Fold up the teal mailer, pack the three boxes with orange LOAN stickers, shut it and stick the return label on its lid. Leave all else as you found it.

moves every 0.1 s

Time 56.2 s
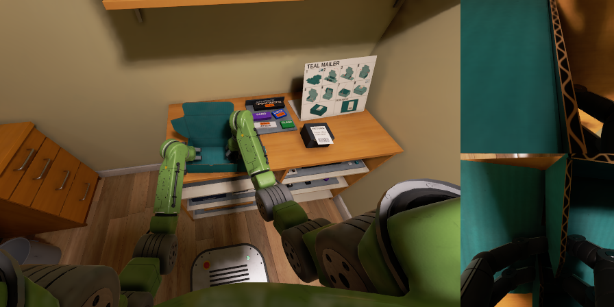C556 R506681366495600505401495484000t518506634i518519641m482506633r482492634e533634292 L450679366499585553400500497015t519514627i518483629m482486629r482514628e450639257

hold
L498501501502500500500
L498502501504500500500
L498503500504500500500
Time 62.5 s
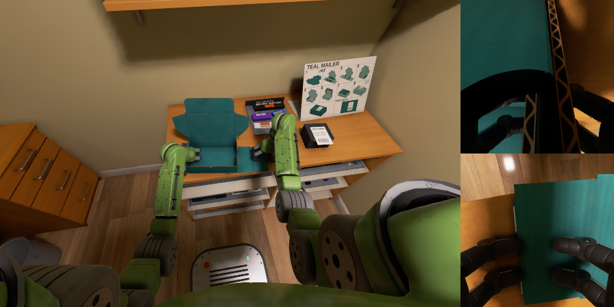C556 R540685365484599500401484498031t518476630i518523631m482523631r482475630e548636289 L449680367499582557400500498005t519511629i518490627m482490627r482512627e450641256

R495499499t500500501m500499500r500501501
R496494499t500504499i500496499m500496499r500505499
R495488499t500506497i500493497m500493497r500508496
R494484499r500508496
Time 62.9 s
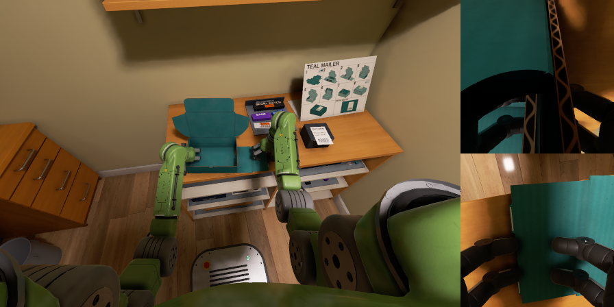C556 R539683364483599500401483498032t518474632i518522630m482521630r482474632e548635289 L449680366499582557400500498005t519511629i518490627m482490627r482512627e449641255

R491483499i500497499m500497499r500507497
R488484499t500505499i500501501m500501501r500505499
R487485499t500504499r500504499
R485487499t500503499i500503501m500503501r500503499
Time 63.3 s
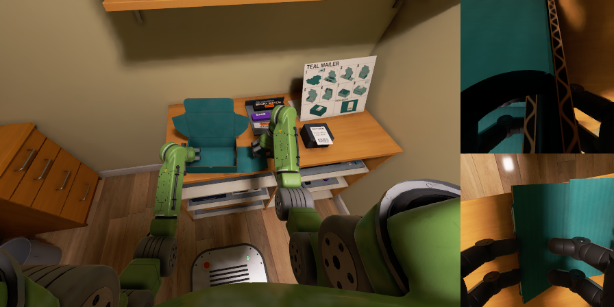C556 R537675364484599500401484498027t518475630i518518629m482518629r482475630e547632290 L449680367499582557400500498005t519511629i518490627m482490627r482512627e449641255

R484489499t500503500m500503501r500502500
R488494499t500503500i500503501
Rt500502500m500502501r500502500
Rr500502500
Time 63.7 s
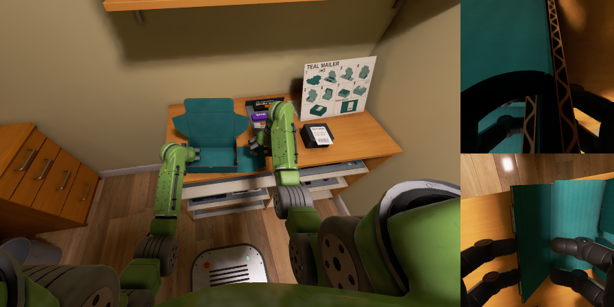C556 R534671365484599500401484498031t518474630i518521630m482521630r482475630e546631291 L449680367499582557400500498005t519511629i518490627m482490627r482512627e449641256

hold
R496502499t500504499i500499499m500499499r500504499 Li500515489
R500498499i500498499m500498499r500505499
R507494499t500505499
R515500500t500501501i500502501m500502501r500501501
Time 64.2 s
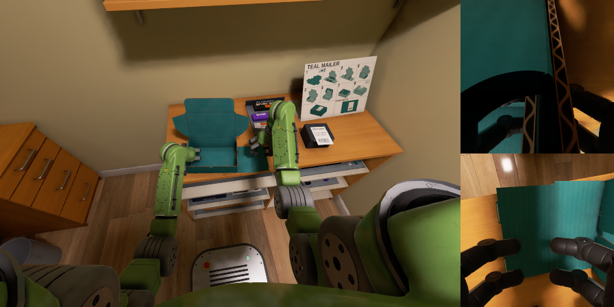C556 R535670364483599500401483498026t518478629i518520629m482520629r482478629e547630290 L449680367499582557400500498005t519511629i518490627m482490627r482512627e450641255

R519510500m500503501r500499501
R517517500
R512520500
R506520500
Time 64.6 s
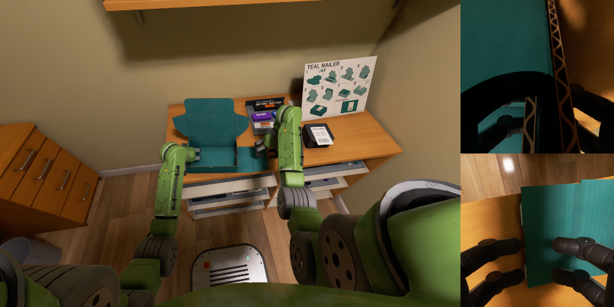C556 R542677364483598500402483498029t518477631i518522630m482522630r482477630e549633290 L449680366499582557400500498005t519511629i518490627m482490627r482512627e450641255

R501520499
R497517499
R494514500
R493508500
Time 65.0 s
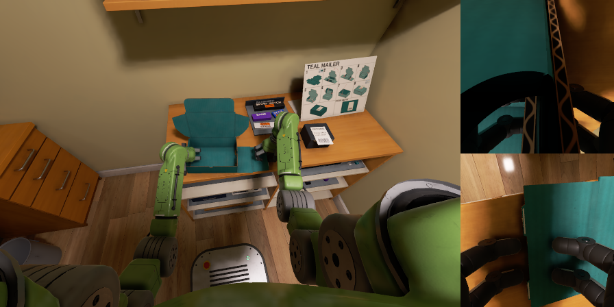C556 R542684364483599500402483498029t518477631i518523630m482523630r482477630e549635289 L449680366499582557400500498005t519511629i518490627m482490627r482512627e450641255

R493503499
R488500499
R481498499
R475494499r500502500
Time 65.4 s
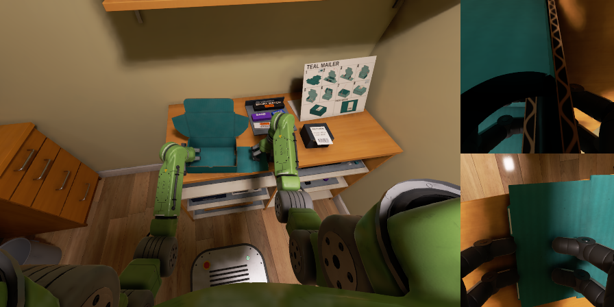C556 R539684365484599500401484498033t518473631i518523630m482523630r482473631e547636289 L449680367499582557400500498005t519511629i518490627m482490627r482512627e449641255

R471489499499500502500t500506499r500506499
R470482499t500511497r500511497
R469479498500500503500t500517495r500516496
R469479497t500522494r500521495
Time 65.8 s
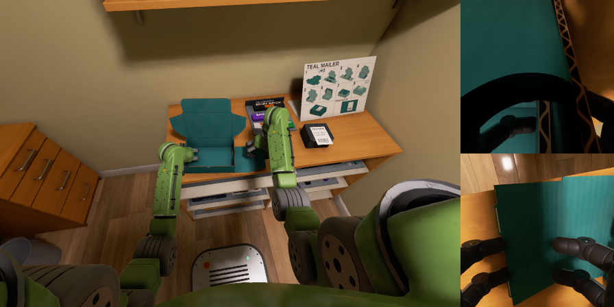C556 R531676365484599502401484499044t518463633i518523630m482523630r482463632e545633290 L447680367498583556400499498005t519514629i518493627m482493627r482515628e449641256

R468482496498499504500t500524494r500523495
R478477501r500505499
R480476500500500502500r500498501
R480477499500500503500t500501499r500494502
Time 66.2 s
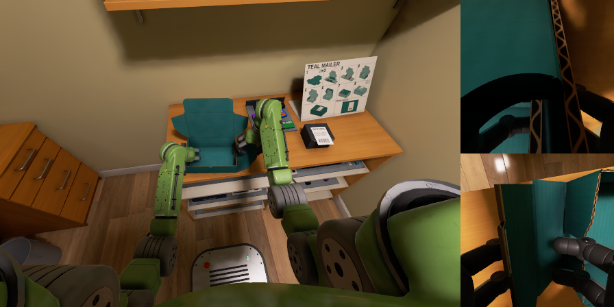C556 R519667364480598500402480498021t518485627i518523630m482523630r482482629e542630292 L449680366499583556400500498005t519513629i518492627m482492627r482514628e450641255

R480479499t500498501
R479479500t500496502
R478479501500500501500t500496502e492484505 Le500502500
R477482500500500502500t500496501e492486505
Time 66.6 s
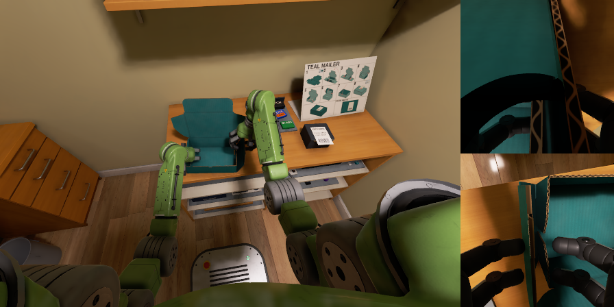C556 R510658364478598500402478498026t518481630i518523630m482523630r482478630e538625294 L449681366499583556400500498005t519513629i518492627m482492627r482514628e450642255

R476485500t500497501e491488504 Le500502500
R474491500500500502500e490492504
R472497500500500502500t501499500e490498504
R472505499500500503500e490503501
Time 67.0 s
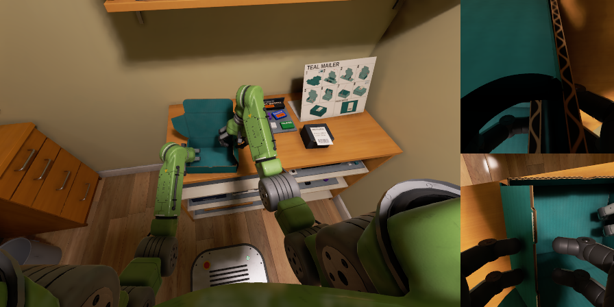C556 R500654364476597500403476498029t518477631i518523630m482523630r482477630e534622295 L449681366499583556400500498005t519513629i518492627m482492627r482514628e450643256

R474512500500500504500e492508501 Le500499499
R480520500500500504500
R486525500500500503500
R495529499500500503500t499500500
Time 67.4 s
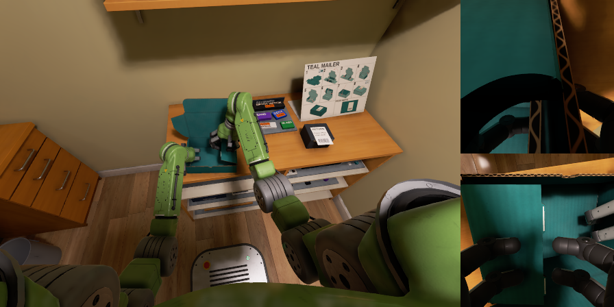C556 R489661364472596499404472498029t519477630i518523630m482523630r482477630e532626295 L449681366499583556400500498005t519513629i518492627m482492627r482514628e450642255

R501529499500500503500t499500501
R504520500
R503510500
hold
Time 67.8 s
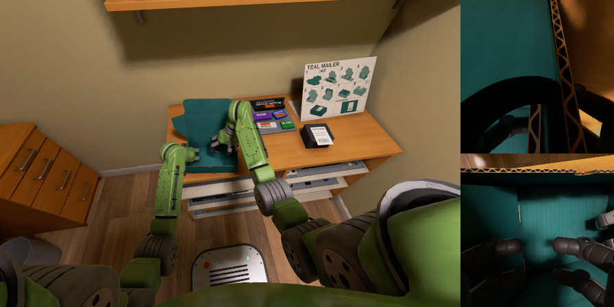C556 R489669364470595499405470498027t518479630i518523630m482523630r482478630e533629294 L449681367499583556400500498005t519513629i518492627m482492627r482514628e450642256

Rt500497502r500498501
R503502500
R504489502500499499500t500496502
R507473504500498497500r500498501
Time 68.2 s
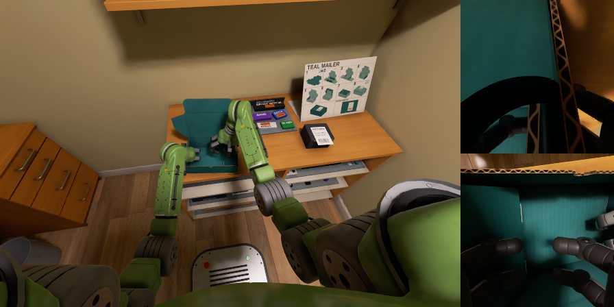C556 R489667364471596499404471498028t518479631i518523630m482523630r482478631e532628294 L449680366499583556400500498005t519513629i518492627m482492627r482513628e450642256

R515460504501498495500t500496501
R524455503501498493500
R537462502500499492500r500500499
R548475502499500493500t500501499
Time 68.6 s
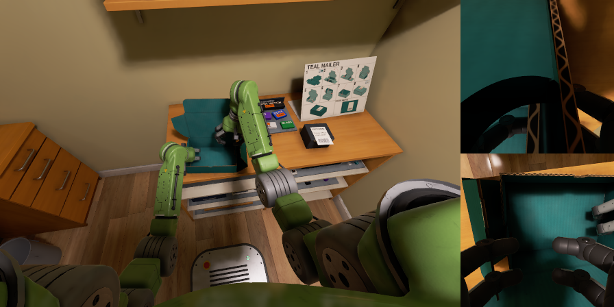C556 R500650365480598500402480495032t518475632i518523630m482523630r482476631e533618297 L449680366499583556400500498005t519513629i518492627m482492627r482513628e450642255

R555488502499500494500t500502499
R558498502500500494500e520480491 Le500502500
R556511502
R551522502
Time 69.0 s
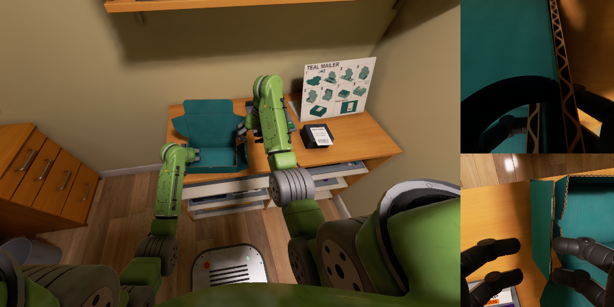C556 R523650366487599500401487495030t518476631i518523630m482523630r482477630e541613294 L449681366499583556400500498005t519513629i518492627m482492627r482513628e450643255

R541533501500500503500
R530540501500500508500
R515540500499500513500
R500536500499500516500
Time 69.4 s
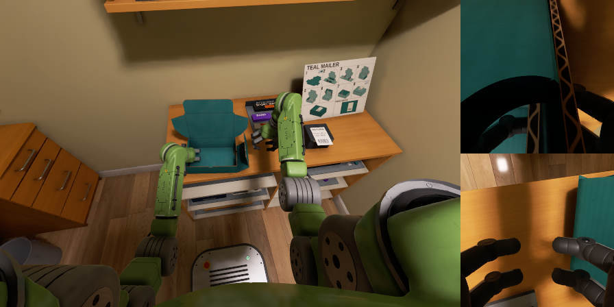C556 R536666367475597498403475495030t518477631i518523630m482523630r482477630e549622293 L449681366499583556400500498005t519513629i518492627m482492627r482513628e450643255

R482524499500500513500
R469511499501501508500
R464501498500500505500
R465496498500500504500
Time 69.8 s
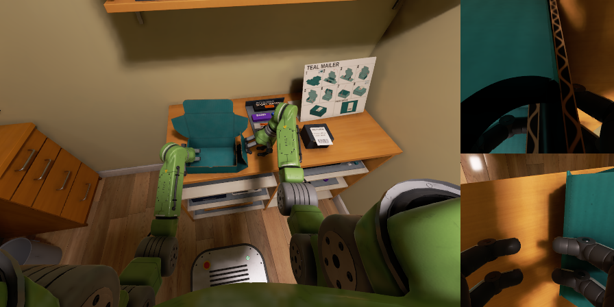C556 R525672366462592498408462495030t518477631i518523630m482523630r482477630e548627292 L449681366499583556400500498005t519513629i518492627m482492627r482513628e450643255

R467492498
R468488498
R471488499
R474492499500500499500m500501501
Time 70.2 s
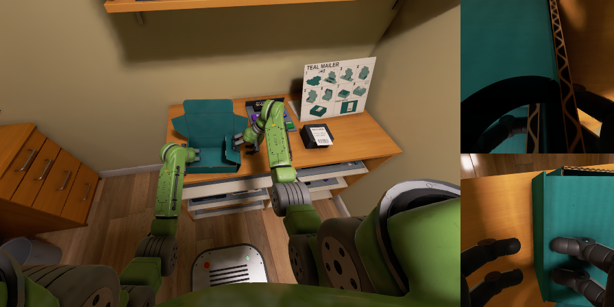C556 R512668366460592498408460496030t518477631i518523630m482522630r482477630e543627292 L449681366499583556400500498005t519513629i518492627m482492627r482513628e450643255

R478501499500500495500
R482508500500500492500
R489513500501500489500
R495517500502500486500
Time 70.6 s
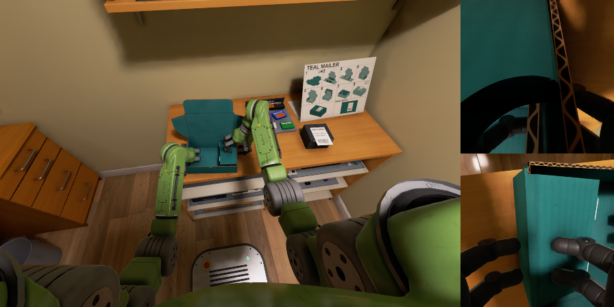C556 R504670365471596499405471496029t518477631i518522630m482523630r482477630e538627293 L449681366499583556400500498005t519513629i518492627m482492627r482513628e450643256

R499519499509501484500i500501501m500501501
R500519499518501484500
R501517500525502487500
R501515501528503491500
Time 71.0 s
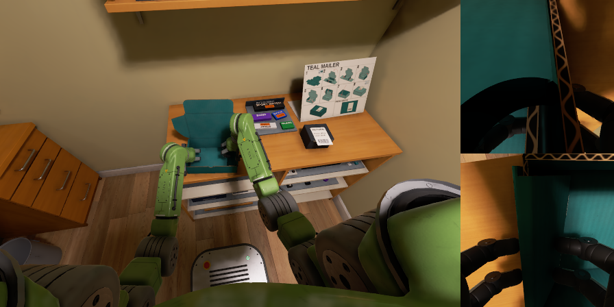C556 R504677366490598517401491494032t518477631i518525631m482523631r482477630e535634282 L449681366499583556400500498005t519513629i518492627m482492627r482513628e450643255

R501512503527502494500
R501508505524501497500
R501504504516501500500i500498500m500500499
Ri500497500
